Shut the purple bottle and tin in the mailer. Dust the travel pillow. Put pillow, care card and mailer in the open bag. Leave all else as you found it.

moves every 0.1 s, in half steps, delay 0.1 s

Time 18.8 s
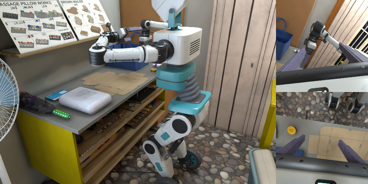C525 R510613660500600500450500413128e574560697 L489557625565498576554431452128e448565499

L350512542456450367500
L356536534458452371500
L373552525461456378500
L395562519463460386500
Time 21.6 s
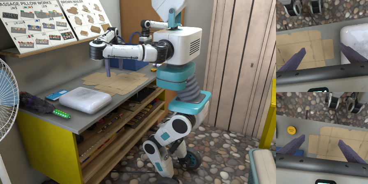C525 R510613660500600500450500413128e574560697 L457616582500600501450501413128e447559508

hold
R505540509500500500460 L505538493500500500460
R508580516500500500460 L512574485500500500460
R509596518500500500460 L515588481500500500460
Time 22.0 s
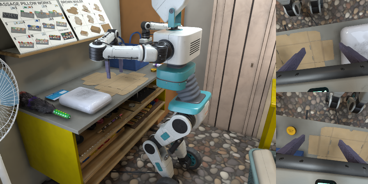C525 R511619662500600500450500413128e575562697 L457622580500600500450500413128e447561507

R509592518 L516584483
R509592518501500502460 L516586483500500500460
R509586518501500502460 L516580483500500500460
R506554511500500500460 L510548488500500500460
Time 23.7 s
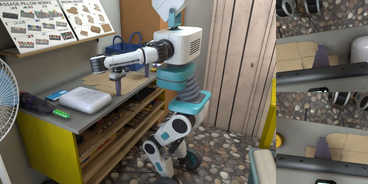C525 R513655665500600501450501413000e579577697 L462655577500600499450499413000e448577504

R493456486 L507456514503500501500
R489448479500500504500 L511448521504500503500
R482450469499500507500 L517448532506500503500
R481458467499498507500 L518458534509500504500
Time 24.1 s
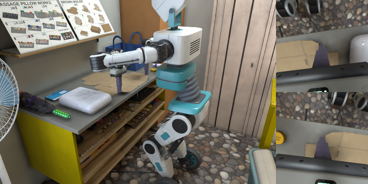C525 R512648663500600502450501413000e578574697 L463648578498600499451498413000e447574506

R497498495496498502500 L502498504504500498500
R515540528495500496500 L484540470498500492500
R518562535495500496500 L480562465
R515560524 L488560477
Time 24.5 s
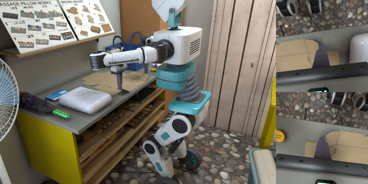C525 R512647663499600501450500413000e578574697 L463647578499600500451500413000e447574505

R504536503 L501536497
R492506484e484498499 L507506514e498500517
R487482480501500502500 L510482520501500502500e494486523
R489466483502500504500 L509466518
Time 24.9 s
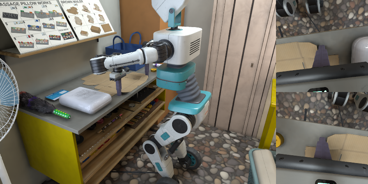C525 R512655664500600500451500413000e579577697 L462655577500600500451500413000e448577504

R490460480 L510460520502502504500
R488460477500500504500 L512460523505500504500
R480458465498500513500 L520456535513500502500
R473456453492500520500 L527456547520500503500
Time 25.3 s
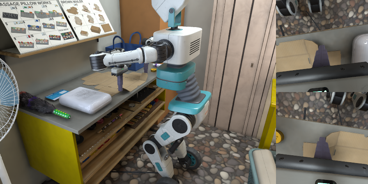C525 R510647661497600501450500413000e577574697 L465647581497600502450500413000e447573508

R476470454490502519500 L527470547522498502500
R480488461489502517500 L521488541522498502500
R482496465489500517500 L518496534521500501500
R480498465489500517500 L520498535521500498500
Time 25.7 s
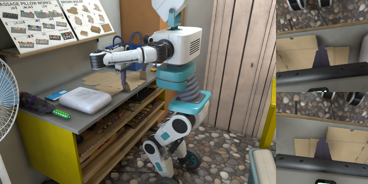C525 R505640651484599495450488414000e577574697 L470640591495599517451512414000e447573509

R473510453482502518500 L527510547524498494500
R467526441477502516500e504524498 L533526559526498489500e502532499
R468542442478500514500e493528495 L532542558523500488500e506536511
R473552453485500510500 L527552547516500492500
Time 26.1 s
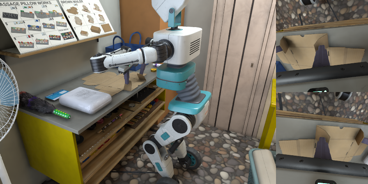C525 R499643641471594483452471417000e579578697 L476643601499594533453529417000e447578509

R487544475 L515546524509500495500
R498526496 L502526504
R509486518504500498500 L489486483496500502500
R518450535508500494500 L481448467489500506500
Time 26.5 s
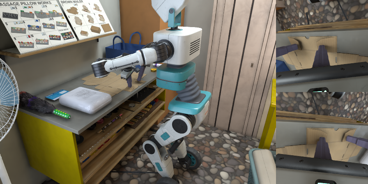C525 R495651635467591477454463419000e577583696 L479651607503591541454538419000e448584510

R526432550516498487500 L472432451481502507500
R531436560522498482500 L465436441472502508500
R518446569520498478500 L449446445470502507500
R500458579518498477500 L432458456471502504500
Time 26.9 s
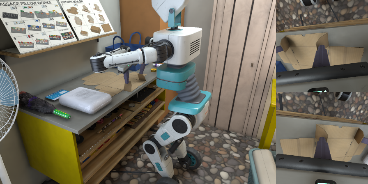C525 R501639645475596487452476416000e579575697 L474639597499596529452525416000e447575508

R473478582512498480500 L416478478478502500500e497472508
R453496579506498486500 L407496499485500497500e498486517
R443504577502500487500 L405506509487500496500e496490527
R440506576502500487500 L405508509487502498500
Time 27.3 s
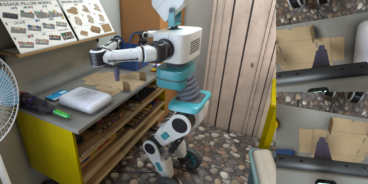C525 R496633662489599495451490413000e572570697 L456633592499599512451510413000e446569510

R439510574505500488500e438496480 L403508512488502499500
R436516572509500491500e431490475 L405514516489500501500
R433526566512500492500 L409524520487498505500
R430532561514500493500 L412532526486500507500
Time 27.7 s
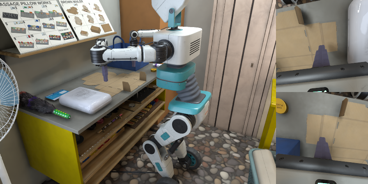C525 R483636679499600497450497413000e558569693 L435636595501600503450503413000e446569519

R429536559517500493500 L413536532487500509500
R433538553515500494500 L420538528487500509500e516506591
R456524532510500497500 L450524517491500509500
R484510513 L481508507
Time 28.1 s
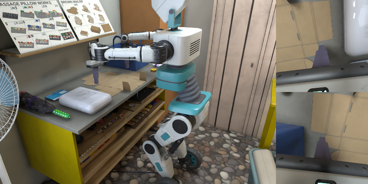C525 R468643692505600506450508414000e540571682 L417643601497600492450492414000e448571538

hold
hold
hold
hold
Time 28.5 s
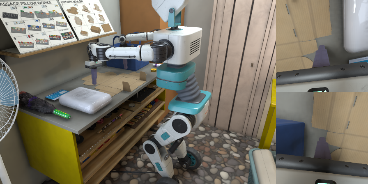C525 R467644693506599508450510414000e537571680 L415644602495599491451489414000e449571540

R502538499 L503538501
R504572498 L507572501
R504564498 L505564502
R501530497 L502532504
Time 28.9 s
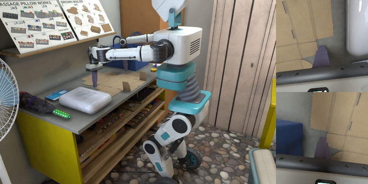C525 R467652693506599509450510414000e537575679 L415652602495599491451489414000e449575540

R495508491 L505510509
R492504484 L507504514
R491490482 L510490515
R494474488 L508474512
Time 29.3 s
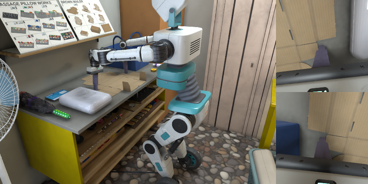C525 R467655692505599509450511414000e537577678 L416655603494599490451489414000e450577542

R491456487497498504500 L507456514505500497500
R489448479491498505500 L511448521511500494500
R483450468486500507500 L518450531514500493500e495476491
R482460466484500508500 L518460531516500492500e495480494
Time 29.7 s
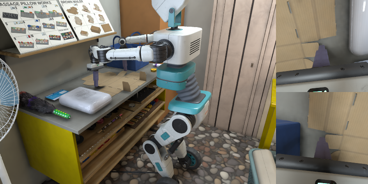C525 R466647690504600508451509414000e537574679 L417647605496600493451491413000e449574541

R497498495498498501500 L503498505502502499500
R515540528514498493500 L485538472488502506500
R520562535512500492500 L482562466488500506500
R514560522 L488560477
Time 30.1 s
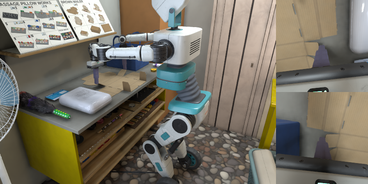C525 R465646690504600508451509413000e537574679 L417646605496600493450492414000e449572541

R501536502e500510496 L498536496
R490504485499500503500 L507504514502500499500
R484464474494500505500 L514466527507500496500
R482438466486500507500 L518438534514500493500
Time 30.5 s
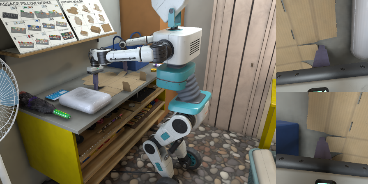C525 R466654691505599509451510414000e537577679 L416654604495599491451490414000e450576542

R475436452479500511500 L527436547521500489500
R470450446475500513500 L530448554524500485500e497480495
R466468439473500514500 L535466563526500484500
R463486433473500517500 L537486567528500485500
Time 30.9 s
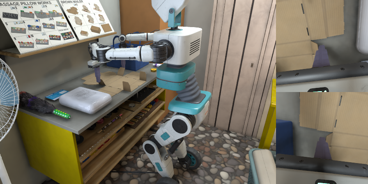C525 R461642682497600495450494413000e538573680 L422642613503600505451506413000e449572540

R463508433471500517500 L537508567530500484500
R464524435472500515500e501530493 L536526565527500483500
R468542442477500512500e494532488 L530542559522500486500
R473552453485500510500e493536486 L527552547516500492500
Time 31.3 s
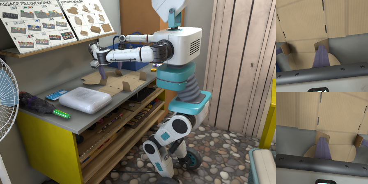C525 R453643668486596474452470417000e538578679 L430643627515596525453529417000e450577541

R486546473e494528489 L516546526510500497500
R498526496498500501500 L502526504503500501500
R509486518504500498500 L488484481495500503500
R518450535511500494500 L480450465489500506500
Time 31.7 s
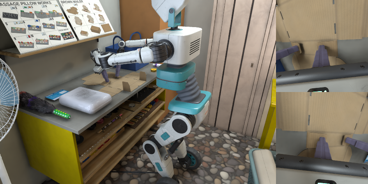C525 R449651661481593468454463419000e536583677 L433651634518593533454537420000e451583543

R527430551518500491500 L472432451482500509500
R538434559524500485500 L470434437475500513500
R550446562524500485500 L474446423475500513500
R565462561523500488500e537464533 L484462413479500511500e485464454
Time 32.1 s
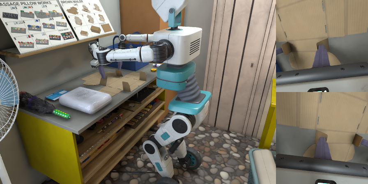C525 R455639671488597479452476416000e538575680 L428639623512597521452524416000e449574540

R580482551516500492500e560478546 L500482405484500508500e485474429
R590500539508500494500e572494548 L515498402489500506500
R594508534504500495500 L520508404492500502500
R592510533504500495500 L520510404494500501500
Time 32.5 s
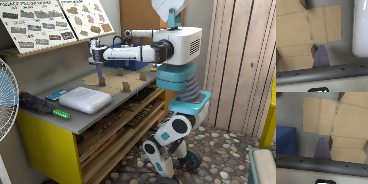C525 R472634683495600492451490414000e551570689 L427634603504600509451510413000e446569525

R590518534507500496500 L520518404495500503500
R587526534508500498500 L517528408495500507500
R579542535512500501500 L512544415495500512500
R565552534513500504500 L508552428496500513500
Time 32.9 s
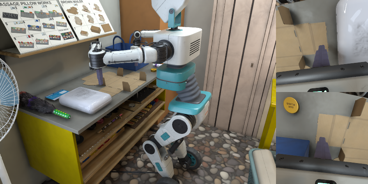C525 R492638690496600497450496413000e570572696 L431638582500600505451505413000e447570505

R538536521 L503534458
L500510487
L499502498
hold
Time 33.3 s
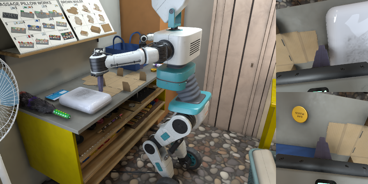C525 R501645694494600503450500413000e580574698 L432645572494600504451500413000e449573496

R500506500 L500506500
R501536497e502506499 L498536501
R501564497e496516497 L498564501
R499556498 L499554503
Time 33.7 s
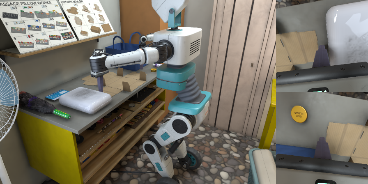C525 R502648694494600503450500413000e580574698 L431648572494600503451500413000e449574496

R499530498 L502528504
R495508491 L505510509
R492504484 L510506515
R491492482 L511492517
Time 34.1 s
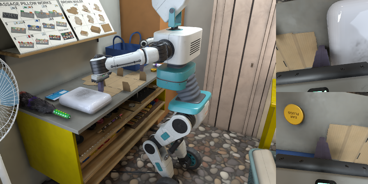C525 R501655694494600504450500413000e579577697 L431655572493600503451499413000e449576497

R493474486 L509474513502502499500
R492454488 L506454512
R490448480 L511448521e495478512
R483450471 L517450532e492476520
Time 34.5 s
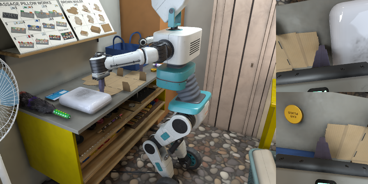C525 R500650692495600504450501413000e578575697 L433650574493600502450499413000e449575499

R481460467 L519460533
R497498495 L502498504
R515536528 L484536470
R518560535 L482560465
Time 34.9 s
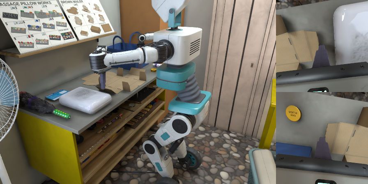C525 R498644689495600504450501413000e576574697 L434644577493600503450499413000e448572501

R515560524e513514500 L488560477
R504536503 L498536496
R491502487 L507502514
R484466474 L513466525
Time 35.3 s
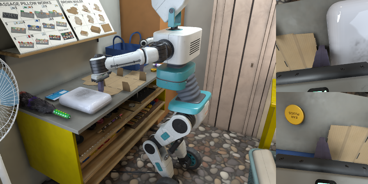C525 R501655694494600503450500413000e579577697 L432655573494600503450500413000e449576497

R483440471 L516440530
R475436457494500505500 L525438543507500496500
R472448447486500507500 L529448552514500493500
R468466438479500511500 L534466561521500489500
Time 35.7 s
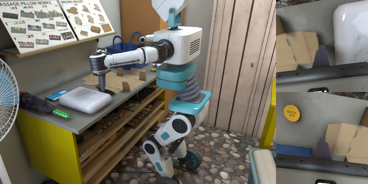C525 R498645688493600502450499413000e576574697 L435645579494600505450501413000e448573501

R463484433473500514500 L537482567526500484500e499502503
R463502433472500515500e502514499 L539502566527500483500
R464516435473500517500e499516498 L536516565528500485500
R467532441474500516500 L533532559527500486500
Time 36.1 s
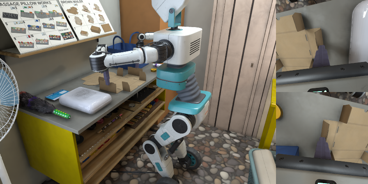C525 R490640674484598485451479415000e575575697 L443640592504598522452521415000e448574503

R474536450479500511500 L527534547521500489500
R493500486491500505500 L509500513509500495500
R512456519504498498500 L492458484496502502500
R524428528516496492500 L495430482484504508500
